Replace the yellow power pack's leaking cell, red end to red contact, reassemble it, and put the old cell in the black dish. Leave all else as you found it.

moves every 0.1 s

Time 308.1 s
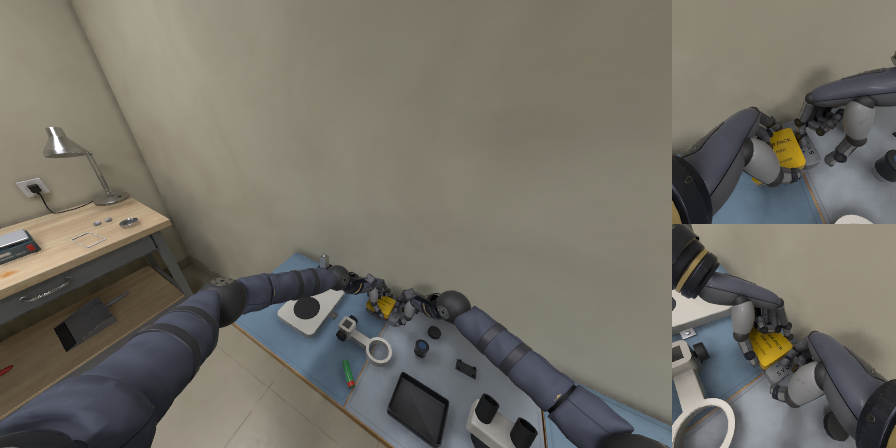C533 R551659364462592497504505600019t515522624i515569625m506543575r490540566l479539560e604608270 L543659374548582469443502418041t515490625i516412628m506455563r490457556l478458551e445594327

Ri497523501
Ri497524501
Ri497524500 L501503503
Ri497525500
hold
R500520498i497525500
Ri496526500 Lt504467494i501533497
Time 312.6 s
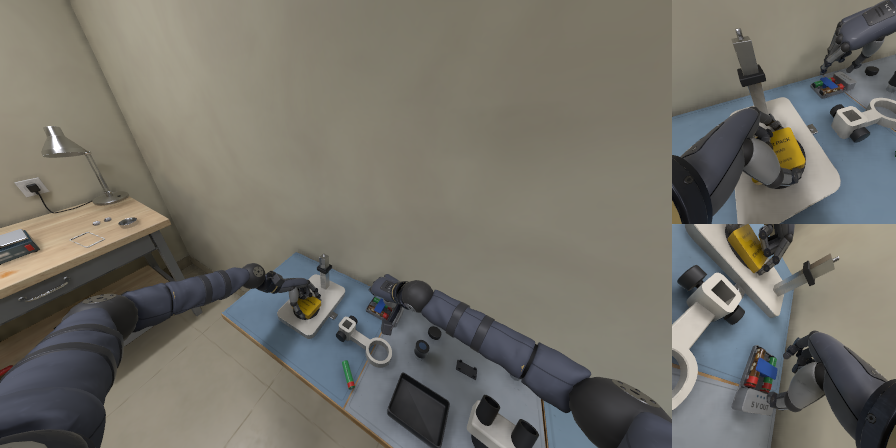C533 R541653373525591533428495569039t515509624i515584625m506543575r490540566l479539560e598597282 L480660372543584467439500420042t516491624i515412626m506455563r490457556l478458551e401589311

R495501504506489491500
R496501503505491492500
R497501502503494494500
R498500502502496496500
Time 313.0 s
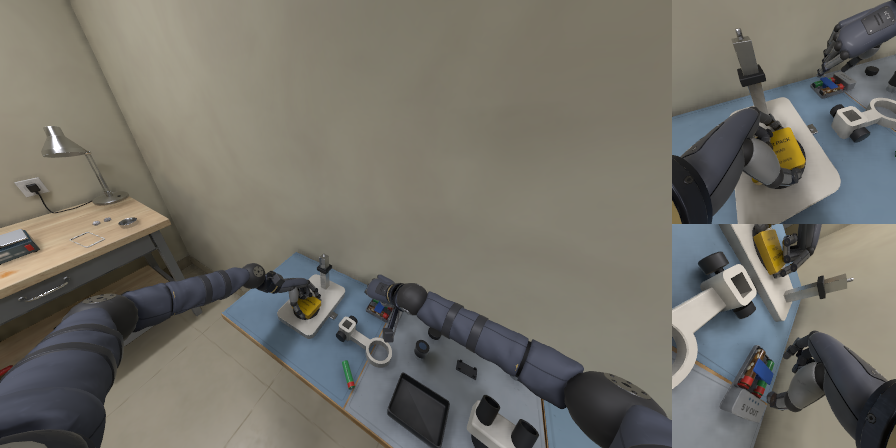C533 R539653375531585543419500558039t515509624i515584625m506543575r490540566l479539560e597596283 L480660372543584467439500420042t516491624i515412626m506455563r490457556l478458551e401589311

hold
R500500500
hold
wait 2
R501502500t500507500i500492500 Lt500492500i501507500
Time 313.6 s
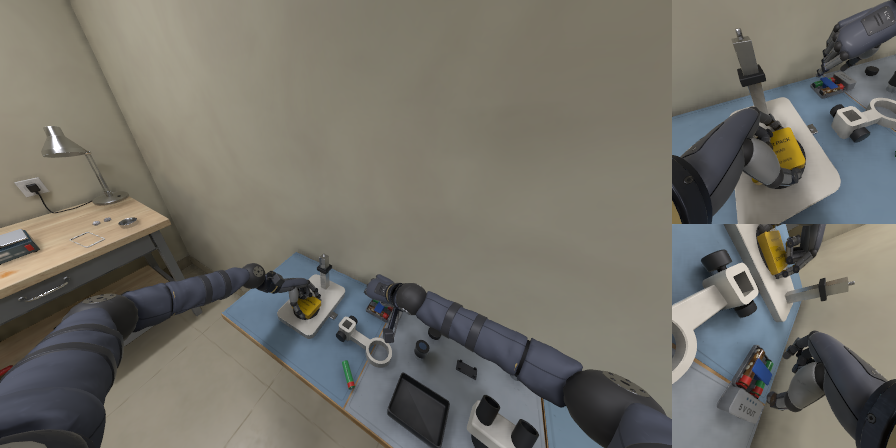C533 R539653375531584545418500557039t515509624i515584625m506543575r490540566l479539560e597596283 L480660372543584467439500420042t516491624i515412626m506455563r490457556l478458551e401589311

R501505500t500501500i500498500e501498501 Lt499500500i500501500
R501508500500499500500t500506500i501493500m500500498r500500499l500500499 L501500500t500502500i500499500
R502510500t500503500i500495500m500500499r499500500l499500500 Lt500503500i500498500
R502513500 L500497499t500504500i500497501
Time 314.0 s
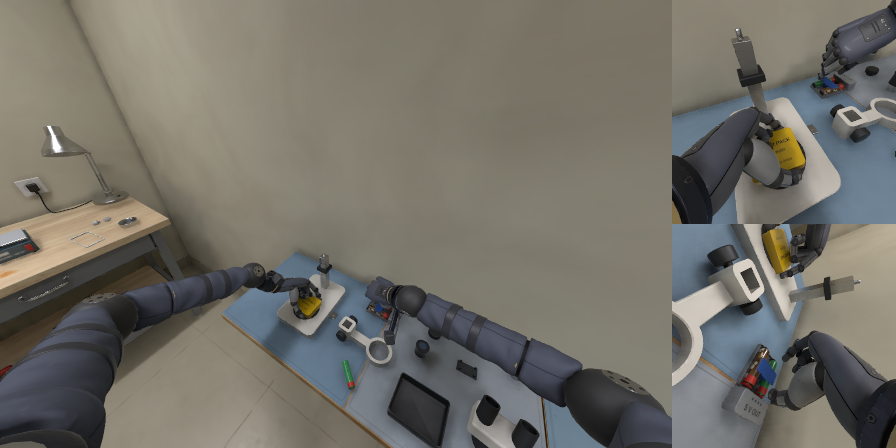C533 R539656375531584545417500556030t515515625i515577625m506543573r490540566l479539559e597596283 L480660372543584467439500420045t516493624i516409626m506455563r490457556l478458551e401588311

R501514500t500503500i500496500m500500501 L500494499i500497501
R500513499t500504500l501500500 L500489500t500507500i500498500m500501504r500501502l500501502
R500511500t500501500i500499500r501500500l501500500 L500486500i500500499m500500506r500502506l500501503
R500508500t500507499i500492499m500500499r501500499l501500499 L500484500m500500506r500502504l501503504
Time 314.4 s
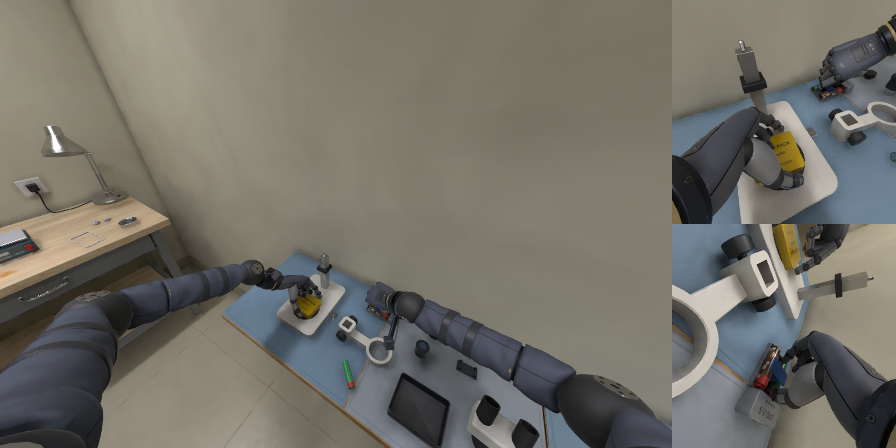C533 R540662375531584545417500556025t515518625i515574625m506543574r490540566l479539560e595599283 L480655372543584468439500420053t516499625i516407627m506456566r490458558l478459553e399586311

R500505500t500502500i500499500m500501500r501500500l501500500 L500485500t499502500m500500506r500503504l501501505
Ri500501500m500500501 L500489500m500501505r500502504
R500501500m500500501r500500501l500500501 L500493500m500501504
Ri500503500 Ll500500502
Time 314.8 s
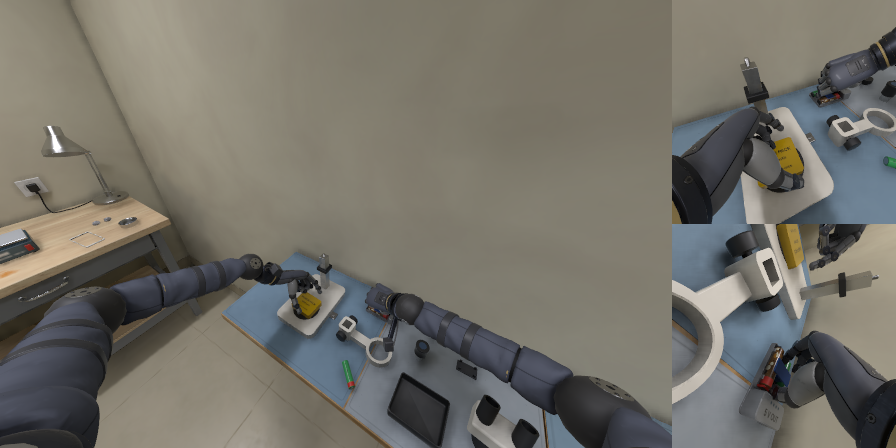C533 R540663375531584545417500556022t515520624i515572625m506543574r491540566l479539560e595599283 L480650372543584468439500420054t515501625i516406626m506457573r490461564l479460558e398584311

L500499500m500500501r500500502
hold
Ri499501500 Lr500499501
Ri499500500 Lr500499501
hold
Ri500499500 L500499499
L500498497
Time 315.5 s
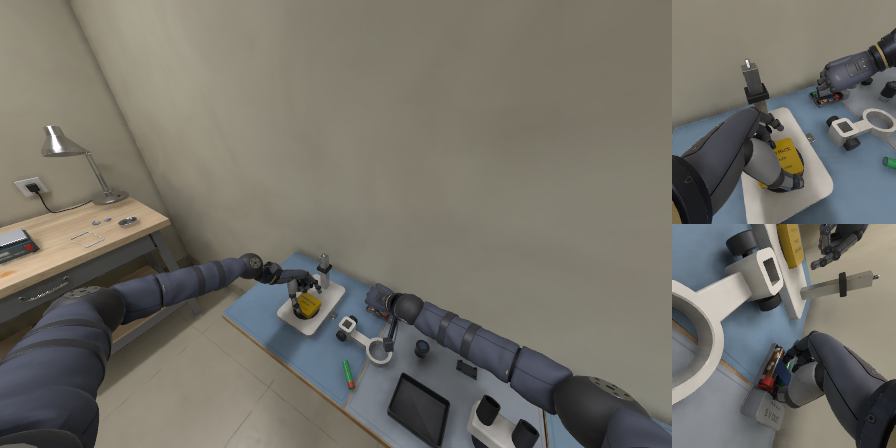C533 R540663375531584545417500556023t515520625i515574625m506543574r491540566l479539560e595599283 L480650372543584467439500420054t515501625i516406626m506457574r490460566l478461559e398584310

L500498497
hold
hold
Rt500503500i500498500
Rt500505500i500495500
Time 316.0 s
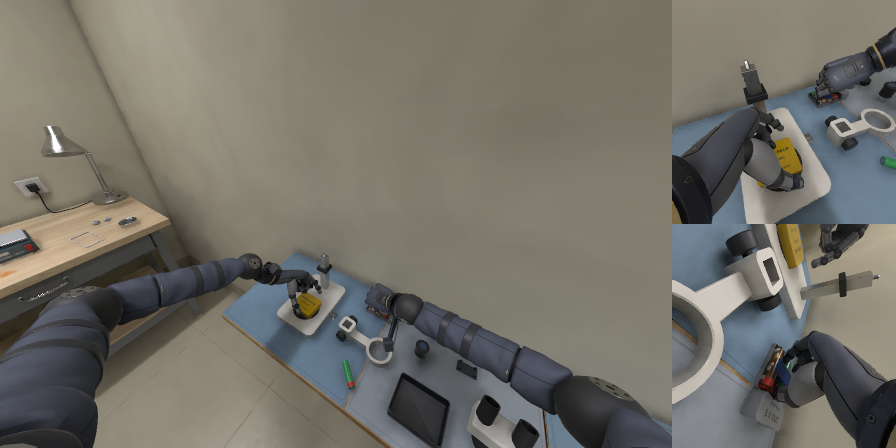C533 R540663375531584545417500556022t515522625i515573625m506543574r491540566l479539560e595599283 L480649371543584468439500420054t515501625i516406626m506457574r490460566l478461559e397583310

Rt500505500
Rt500501500i500499500
Rt500507499i501495499m500500499r499500498l500500499
Rt500511498i501490498m500500497r500500497l500500497
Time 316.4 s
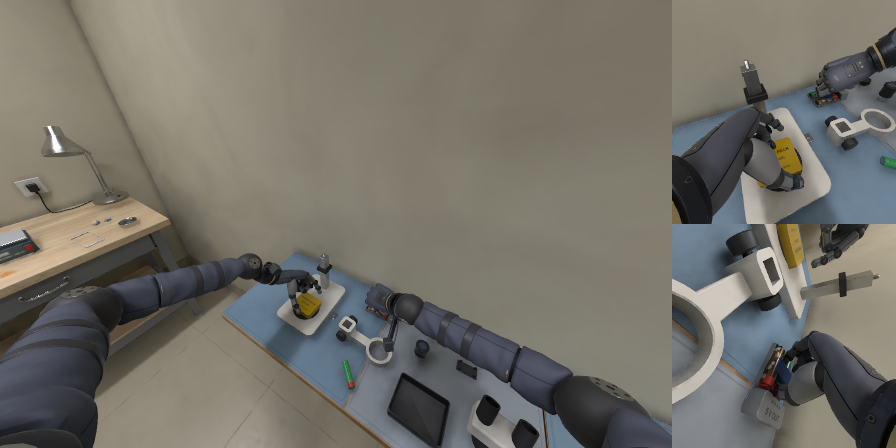C533 R540663375531584545417500556015t515526624i516568625m506543574r490540565l479539559e595599283 L480649371543584468439500420054t515501625i516406626m506457574r490460566l478461559e397583310

Rt501512497i501489498r500500497
Ri501492498m500500497r500500497l501500497
Rt501509498i501491498m500500497r500500497
Ri501490498m500500497r500500497l501501498
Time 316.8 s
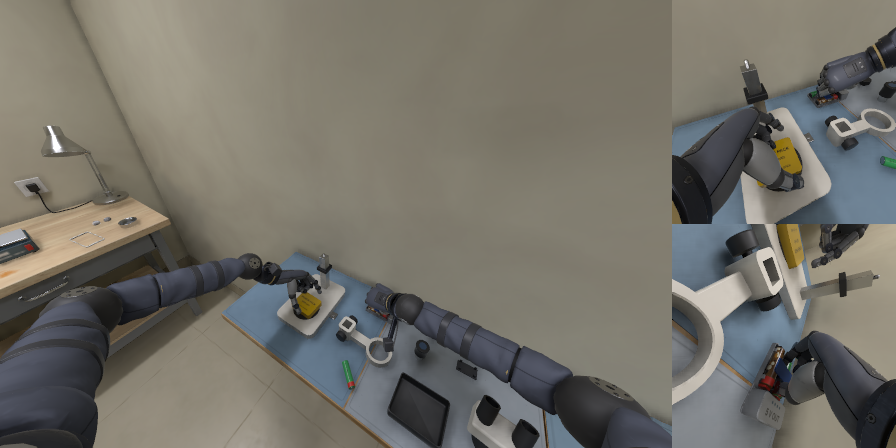C533 R540663375531584545417500556009t515531623i516565625m506543569r490540562l479539556e595599283 L480650371543584468439500420054t515501625i516406626m506457574r490460566l478461559e397583310

Rt501510497i501489497m500500497r500500497l500501498
R500498499t501512496i502487496m500500497l500500498
R501495500t501514496i502485496m500500497r500501498l500500498
R501490500t501515496m500500497r500501498l500501498
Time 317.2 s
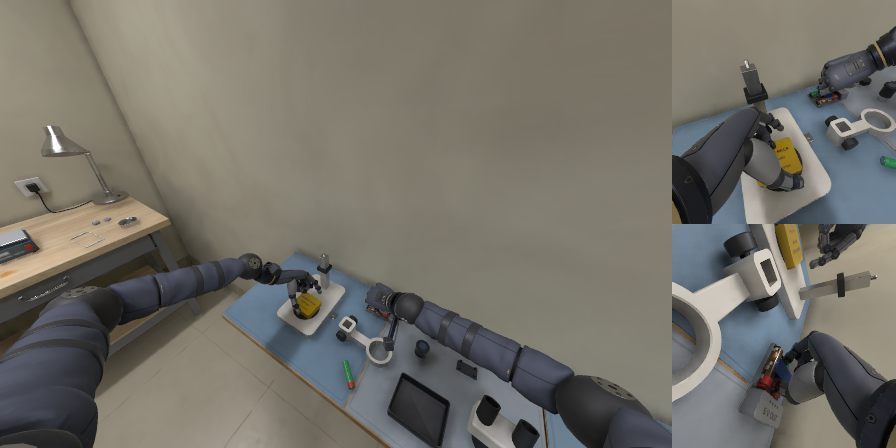C533 R540662375531584545417500556008t515531623i515565625m506543566r490541559l479540553e595599283 L480650371543584467439500420054t515501625i516406626m506457574r490460566l478461559e397583310

R500485499
R496480496i502485495m500501498r499501498l500501499
R491477492
R483478485
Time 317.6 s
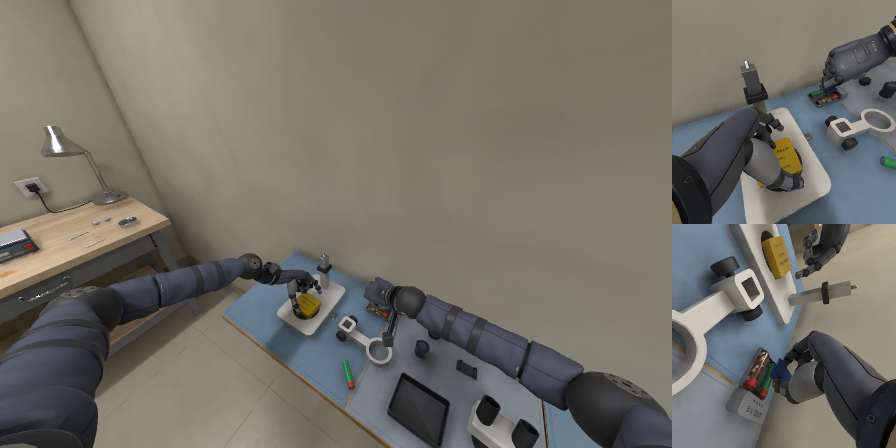C533 R537653372531584545417500556008t515531624i515565625m507544563r490542557l478541552e598596283 L480650371543584467439500420054t515501625i516406626m506457574r490460566l478461559e397583310

R476480478m500501499r500501499l500501499
R467486471
R461491465
R458496462e486512500
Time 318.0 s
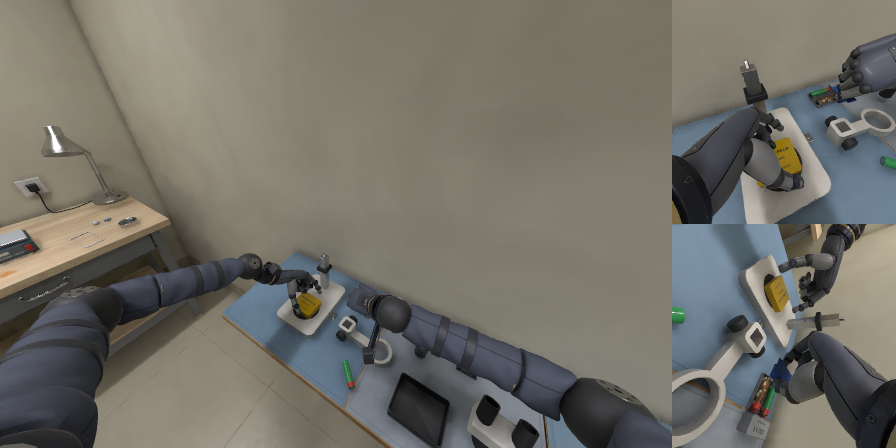C533 R522647359531584545417500556009t515531624i515565625m507545563r490542556l478542551e596599282 L480650371543584467439500420054t515501625i516406626m506457574r490460566l478461559e397583310

R458499462e482513501
R459503462e478516500
R459506463500501500500e475518499
R463513467
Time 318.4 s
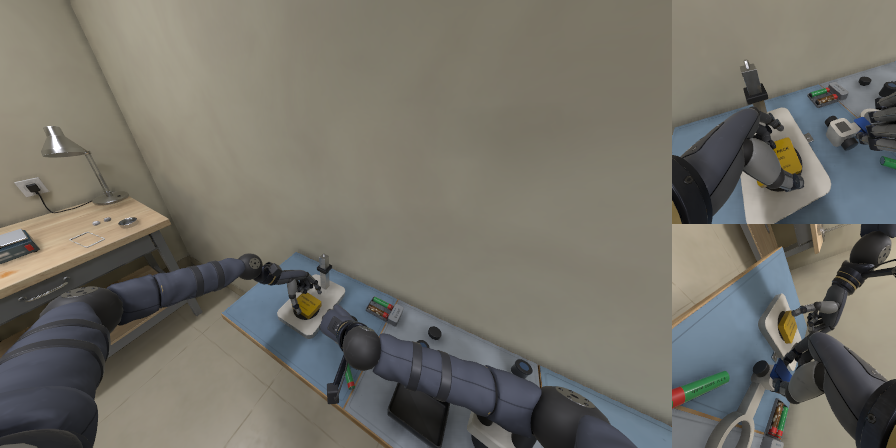C533 R504649342531584545418500557009t515531624i515565625m507545562r490542556l478542551e587606282 L480650371543584468439500420054t515501625i516406626m506457574r490460566l478461559e397583310

R469520472
R477525479
R485528486
R492524492
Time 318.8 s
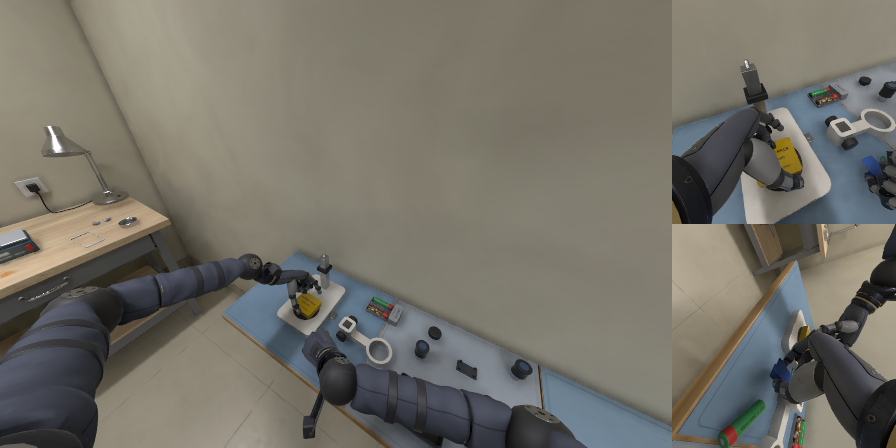C533 R495661334531584545418500557009t515531624i515565625m507545563r490542556l478542551e578614278 L480650371543584468439500420054t515501625i516406626m506457574r490460566l478461559e397583310

R497516496
R499509499
R500506500
hold
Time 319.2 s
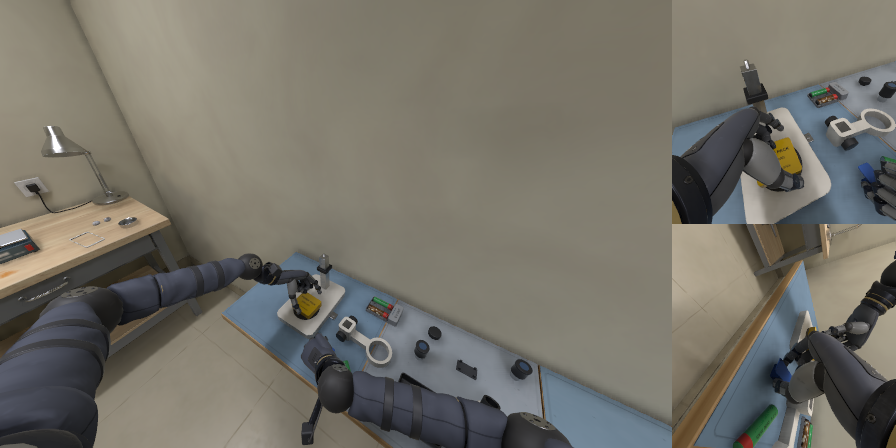C533 R494664334531584545418500557009t514531624i515565625m507545563r490542556l478542551e577616277 L480650371543584468439500420054t515501625i516406626m506457574r490460566l478461559e397583310

hold
Rt501512496i502487496 L503494500500500501500t500498500
R500499500t501505499i501494499 L507488500501500502500t500490500i499509500e501488506
Rt500499500i500501500 L514482499502500504500t500489500i499510500e503483509
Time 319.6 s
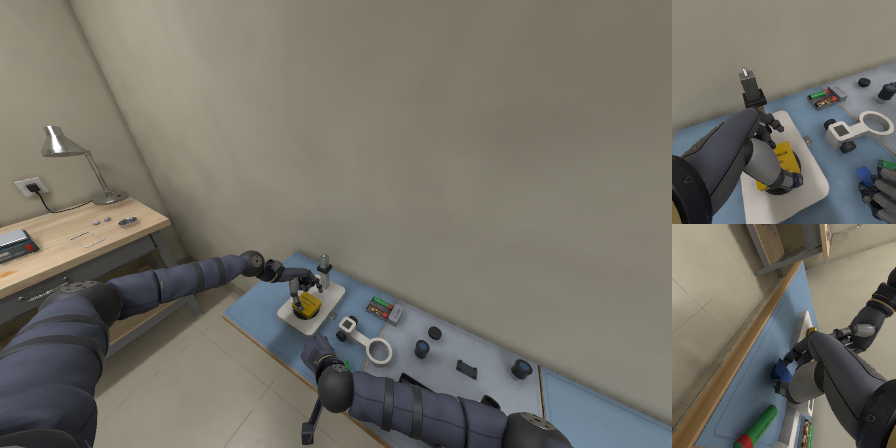C533 R494664333531584545418500557010t514530624i515565625m507545563r490542556l478542551e577616276 L482647371541586468439499420046t515495625i515412626m506457574r490460566l478461559e397581311

R500498500t500498500i500502500 L522479499502500506500t500489500i500509500
R500496500t500497500i500503500 L532481499502500507500t500490500i500509500
R501493501t500497500i500504500 L539488500502499508500t500490500i500509500
R505488502500498500500t500494500i500505500m500499504r500500503l501498502 L545498500503499508500t500491500i500511500
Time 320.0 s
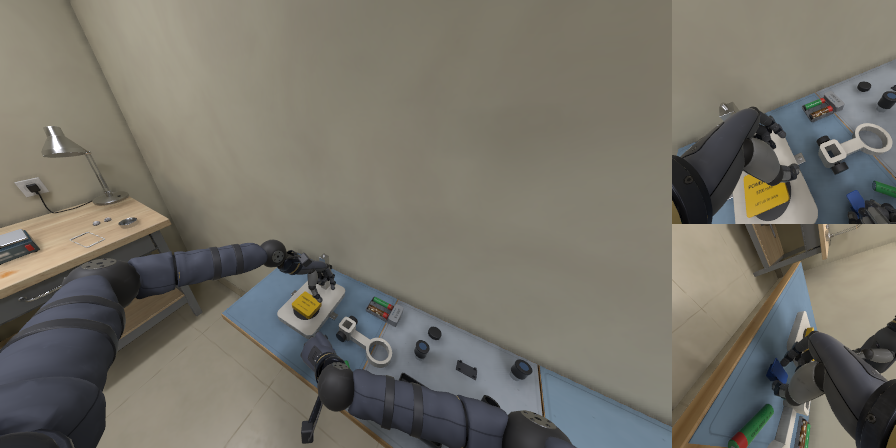C533 R495662334531584545418500557015t514527624i515569625m507545563r490542556l478542551e577616277 L496640371531591471440495420028t515483625i515423626m506457574r490460566l478461559e404574318

R511483504500497499500i500503500m500498507r500499504l500499503e514487508 L549506500503499508500t500491500i500513500
R521480507500494499500t501496500i500502500m500498507r500497504l501498506 L551510500503499508500t500491500i500508500
R530480508500491499500m500500506r500499505l500499504 L552511500503499508500t501497499i501508498e549498521
R541483508499488499500m500500505r500499504 L551514499503499508500t502481495i503522493m500500498r500500498l501500499
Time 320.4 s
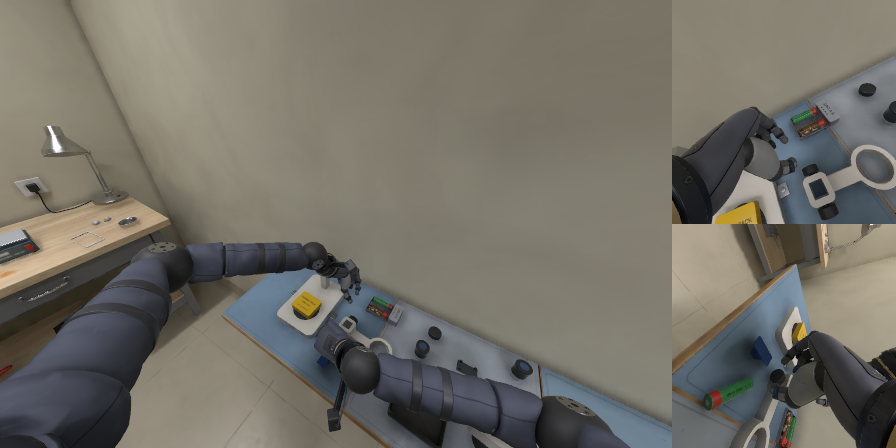C533 R505653337527583548412501547020t515522624i515572625m507543571r490540562l478540557e588608279 L518645371520595475442491419012t515474624i516436625m506457574r490460566l478461559e423573328

R549487507499486498500r500501503l500500502 L549515500503499508500t500498499i500504499m500499500r499500500l501500501
R554491506500485498500r500500502 L542516499502499507500t501484495i502514495m500500499r500500499l500500499
R555494505500485498500r500500502 L534516499502499506500t499506502i498489503m500500501r500500501l500500501
R552496510500485498500l501500501e540456489 L523513500502499504500
